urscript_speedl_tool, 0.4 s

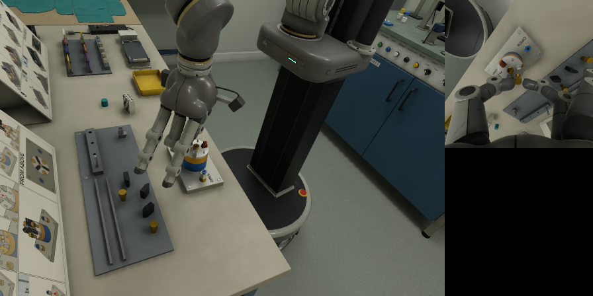R -11 421 473, 1 100 0, -42 0 -91, 13, tips 0 -19 158, 30 123 158, 0 17 160, -30 124 157. Base. Camera 1357, 11 66 74, 99 -16 0

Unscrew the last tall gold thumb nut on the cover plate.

speedl(in_tool([-0.001, -0.001, -0.001, -0.01, 0.00, 2.08]), a=5)
rq_move(233)
set_thumb([0.000, 0.000, 0.000])
set_index([0.000, 0.000, 0.000])
set_middle([0.000, 0.000, 0.000])
set_ring([0.000, 0.000, 0.000])
set_base([0.000, 0.000, 0.000])
